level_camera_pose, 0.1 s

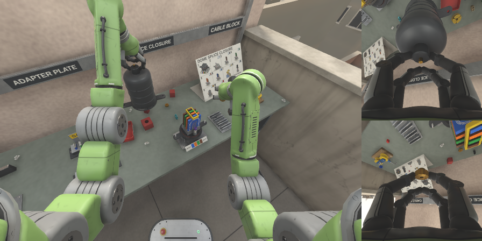R 191 467 515, 0 73 68, -100 0 0, 19, tips 19 -17 145, 18 18 146, -18 5 145, -18 -4 145. L -193 354 572, 0 91 41, -100 0 -1, 29, tips 18 20 146, 18 -25 146, -18 -5 145, -18 5 145. Base. Head 0 52. Camera 1602, 0 79 61, 100 0 0
R548617379500573568400500500019t500500500i500500500m500500500r500500500 L452589393500591541400500499029t500500500i500500500m500500500r500500500 B500500500 E500500

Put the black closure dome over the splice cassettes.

R548617379500573568400500500004t500524488i499465481m500469479r500531479 L452588393500591541400500499015t500475489i500537483m500530479r500469479
